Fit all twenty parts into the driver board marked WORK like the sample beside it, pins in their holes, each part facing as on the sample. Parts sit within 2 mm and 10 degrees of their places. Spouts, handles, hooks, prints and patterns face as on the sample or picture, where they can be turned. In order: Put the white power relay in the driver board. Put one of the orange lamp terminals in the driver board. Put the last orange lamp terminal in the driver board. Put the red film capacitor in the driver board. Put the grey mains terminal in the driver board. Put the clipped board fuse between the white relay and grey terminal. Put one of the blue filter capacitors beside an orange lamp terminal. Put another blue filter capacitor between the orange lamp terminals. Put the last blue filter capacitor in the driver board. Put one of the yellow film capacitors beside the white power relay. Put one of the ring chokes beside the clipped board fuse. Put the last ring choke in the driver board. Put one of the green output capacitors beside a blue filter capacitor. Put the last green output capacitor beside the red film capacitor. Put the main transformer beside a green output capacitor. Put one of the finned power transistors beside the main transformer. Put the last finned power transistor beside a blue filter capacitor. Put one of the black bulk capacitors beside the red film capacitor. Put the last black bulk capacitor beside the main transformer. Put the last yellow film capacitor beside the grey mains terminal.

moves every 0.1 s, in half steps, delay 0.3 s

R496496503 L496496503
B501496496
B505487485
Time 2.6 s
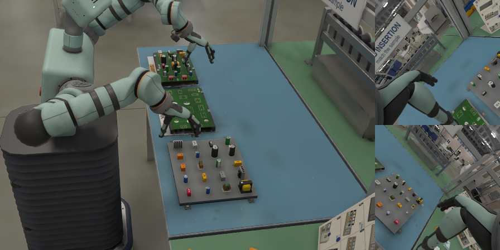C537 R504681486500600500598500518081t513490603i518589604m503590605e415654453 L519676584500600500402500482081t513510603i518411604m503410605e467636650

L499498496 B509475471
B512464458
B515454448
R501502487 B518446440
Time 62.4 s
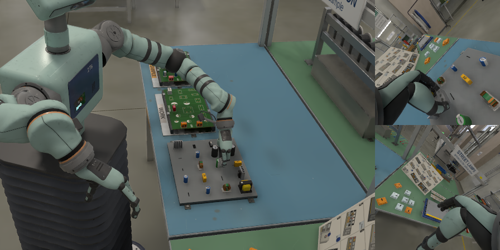C537 R472653391500600500596500473081t513490603i518589604m503590605e376611405 L543740528500600500479500598016t513480605i513440606m505464557e497687610

L477498620501456502500e426460575
L476500618500456500500
L476498621500456500500
L476498621500456500500
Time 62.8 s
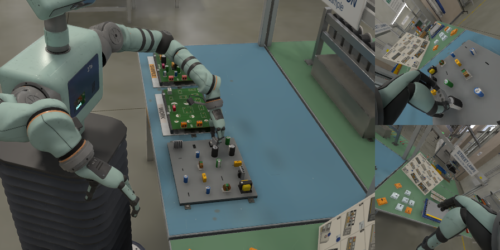C537 R472652392500600500596500473081t513490603i518589604m503590605e376611405 L538738554500600500452500588016t513480605i513440606m505464555e483679631

L477498620500456500500
L477498620501458502500
L477498620501458502500
L477498620500456500500
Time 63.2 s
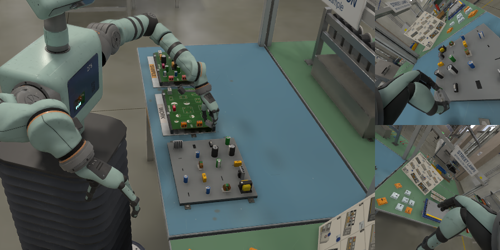C537 R472652391500600500596500473081t513490603i518589604m503590605e376611405 L534738577500600500428500570016t513480605i513440606m505464555e467666644

L475498619502456499500
L475498619503456500500e454468509
L476498621503456500500e446488511
L477498622502456499500e447496510
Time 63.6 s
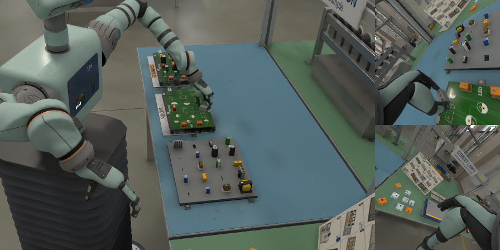C537 R472652391500600500596500473081t513490603i518589604m503590605e376611405 L528738607500600499408500539016t513480605i513440606m505464555e457651649

L477500622502456499500e453502508
L479504618503460500500e466500505
L479510608501468502500e482502503
L482520586501482502500e498508501
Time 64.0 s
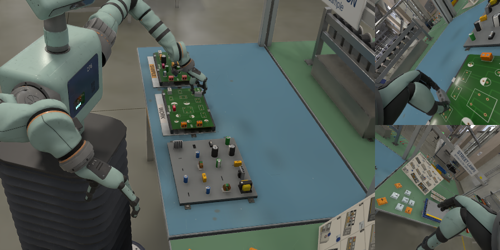C537 R472653391500600500596500473081t513490603i518589604m503590605e376611405 L523738633500600499400500507016t513480605i513440606m505464555e447646651

L487528560502492499500e506516501
L492526533
L498518514
L500510503
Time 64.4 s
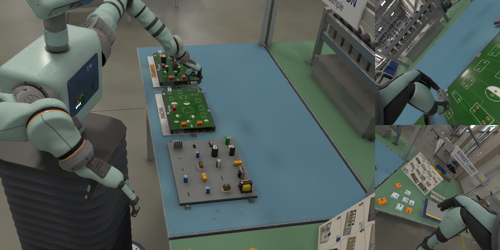C537 R472652392500600500596500473081t513490603i518589604m503590605e376611405 L519740655500600499401499485016t513480605i513440606m505464555e444645651

hold
hold
hold
hold
